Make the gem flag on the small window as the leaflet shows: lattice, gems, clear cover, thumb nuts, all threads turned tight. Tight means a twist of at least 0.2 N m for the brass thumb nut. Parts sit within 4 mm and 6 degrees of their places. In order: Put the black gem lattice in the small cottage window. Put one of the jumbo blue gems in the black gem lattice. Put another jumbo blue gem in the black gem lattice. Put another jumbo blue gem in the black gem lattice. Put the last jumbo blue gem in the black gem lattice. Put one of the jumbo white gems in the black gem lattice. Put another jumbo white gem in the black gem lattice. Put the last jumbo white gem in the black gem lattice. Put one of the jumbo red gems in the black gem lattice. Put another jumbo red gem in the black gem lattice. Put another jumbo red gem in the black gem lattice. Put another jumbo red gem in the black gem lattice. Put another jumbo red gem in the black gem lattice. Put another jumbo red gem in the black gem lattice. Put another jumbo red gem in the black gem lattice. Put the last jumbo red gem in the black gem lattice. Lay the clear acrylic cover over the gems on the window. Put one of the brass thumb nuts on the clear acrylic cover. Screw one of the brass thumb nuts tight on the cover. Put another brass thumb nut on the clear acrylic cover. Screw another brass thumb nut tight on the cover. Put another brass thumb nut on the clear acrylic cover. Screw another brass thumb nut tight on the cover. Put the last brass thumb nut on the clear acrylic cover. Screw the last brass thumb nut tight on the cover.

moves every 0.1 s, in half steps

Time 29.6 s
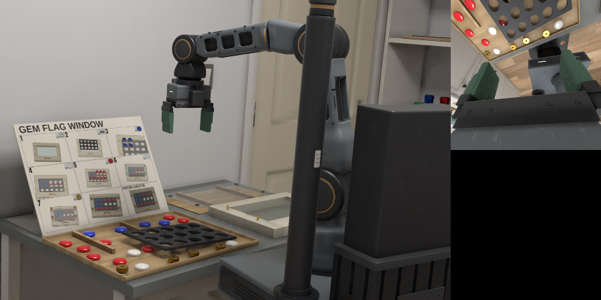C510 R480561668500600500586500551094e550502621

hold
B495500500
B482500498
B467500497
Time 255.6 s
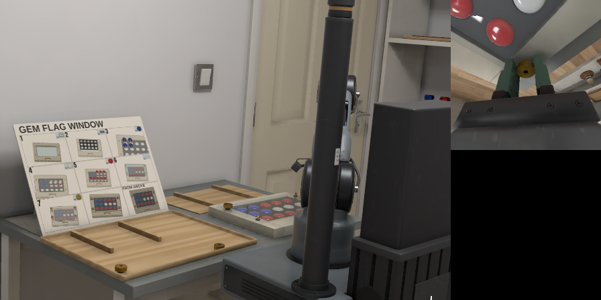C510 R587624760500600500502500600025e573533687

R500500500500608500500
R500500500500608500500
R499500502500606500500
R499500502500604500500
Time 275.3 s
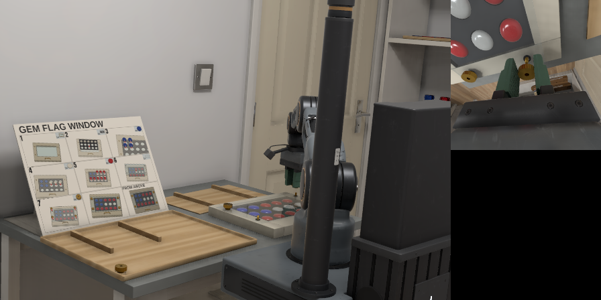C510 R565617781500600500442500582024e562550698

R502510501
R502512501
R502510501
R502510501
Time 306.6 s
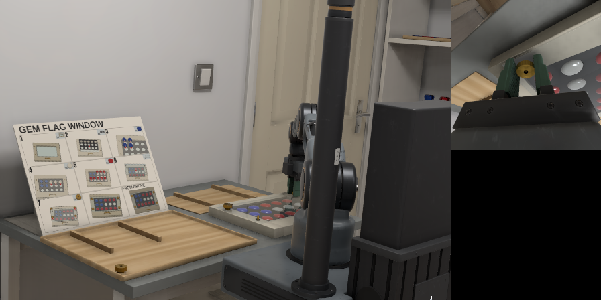C510 R567624782500600501536500407025e563554699

R500498500500542500500
R500498500500542500500
R500498500500542500500
R500498500500542500500
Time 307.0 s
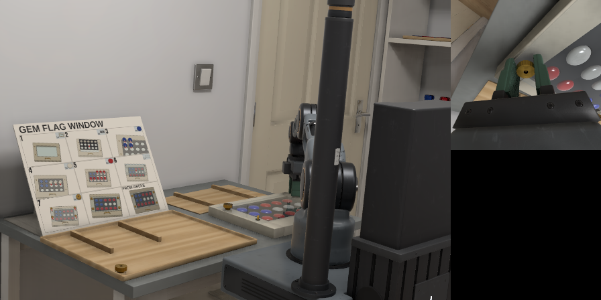C510 R567624782500600501507501400025e563555699

R500498500500542500500
R500498500500532500500
R500498500500522500500
R500498500500516500500
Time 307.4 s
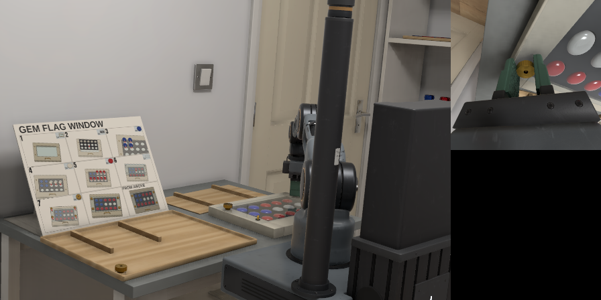C510 R567624782500600500483500401024e563555699

R500500500500514500500
R500500500500514500500
R500500500500498500500
hold
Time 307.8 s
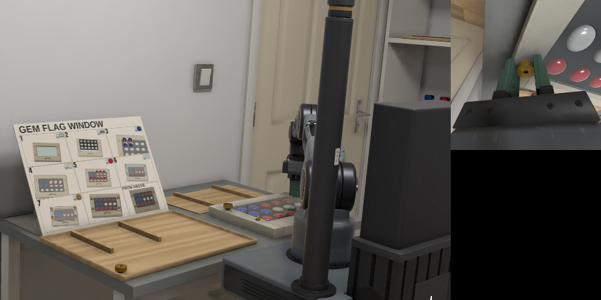C510 R567624782500600500478500403024e563555700

R500500500500494500500
hold
hold
R500500500500506500500
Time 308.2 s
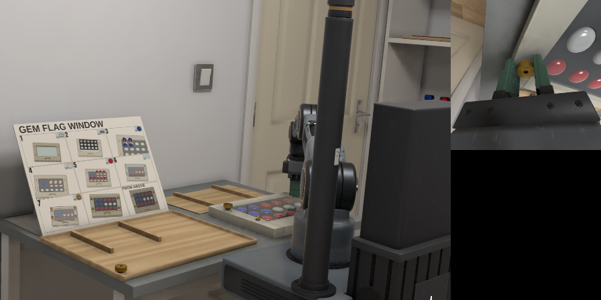C510 R567624782500600500479500402024e563555700

R500500500500514500500
R500500500500524500500
R500500500500530500500
R500500500500526500500
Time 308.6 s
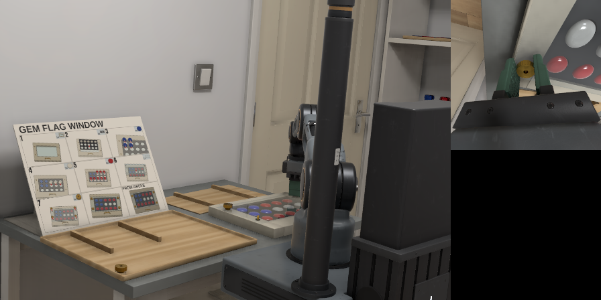C510 R567624782500600500466500406024e563555700

R500500500500522500510
hold
hold
hold
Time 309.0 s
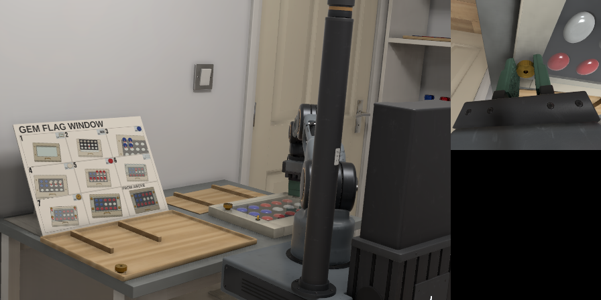C510 R567624782500600500458500409024e563555700

hold
hold
R500496500
R498484496
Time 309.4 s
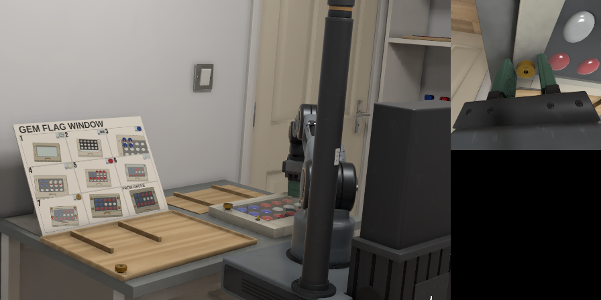C510 R567624782500600500457500410034e563555700

R492470490500498500500
R477462466500492500500
R460464437500486500500
R443478412500480500500
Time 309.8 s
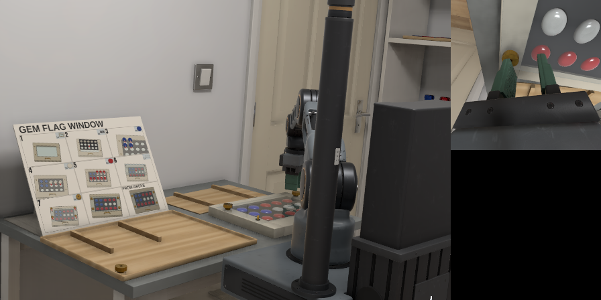C510 R562617775500600501462501407034e561542694

R433492398500476500500
R428500392500474500500
R429498390498474499500
R427500389497474501500
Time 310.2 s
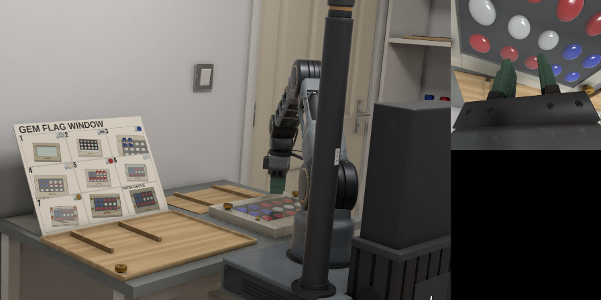C510 R547616753501600501480501402034e555524680

R427500389497474501500
R429500390499474502500
R429500393500474500500
R428500392498474499500
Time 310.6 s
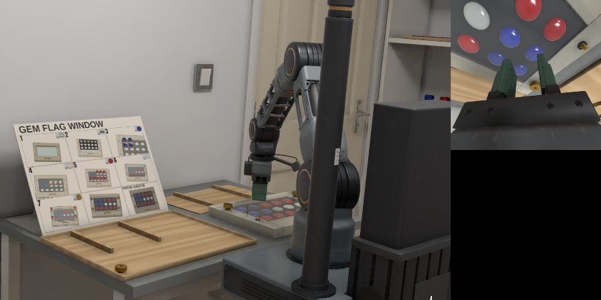C510 R531616729500600501499501400034e549514665

R428500392497474501500
R429500390497474501500
R429500390499474502500
R426500391499474502500
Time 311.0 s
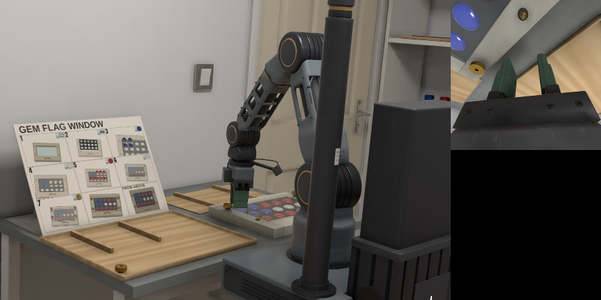C510 R516617706500600501519501402034e546508652

R427500394497474501500
R428500395498474499500
R428500392500476500500
R427500389499474502500
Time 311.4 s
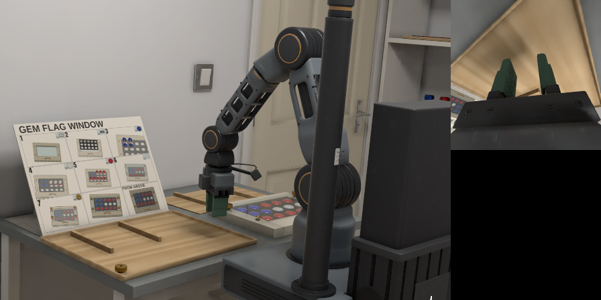C510 R500617683501600501537501407034e543506642

R426500391497474501500
R425500393497474501500
R425500393497474501500
R426500391499474502500
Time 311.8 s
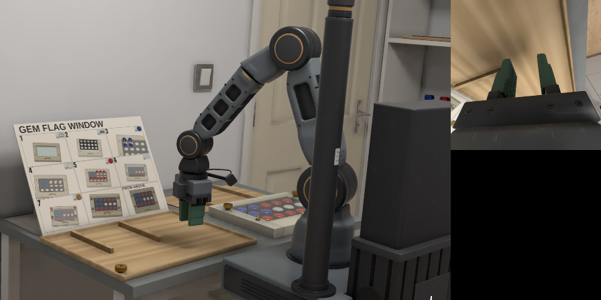C510 R484617660501600501554500416034e538506635

R427500394499474502500
R425500393497474501500
R425500393497476501500
R428504395497476501500
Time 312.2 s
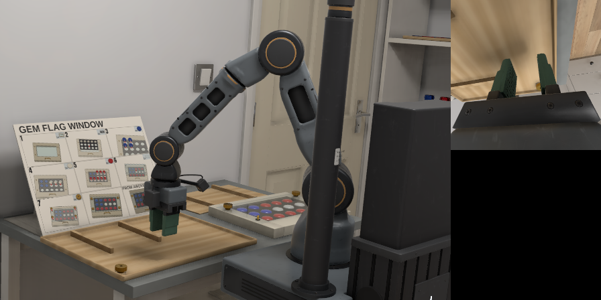C510 R469617637500600501569500428034e529508629

R432512400499478502500
R441526415500486500500
R452538432500492500500
R464538452
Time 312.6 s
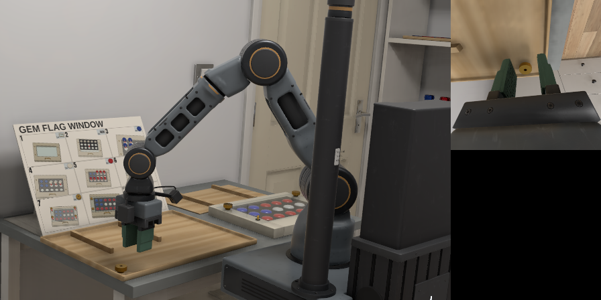C510 R456622619501600501577500436034e519514622

R477530470
R488516485
hold
hold
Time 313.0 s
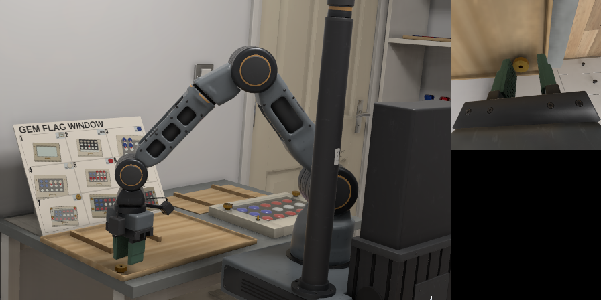C510 R453626615500600501577500437034e514517620

hold
hold
R488510499
R479522498
R481528499498500499500
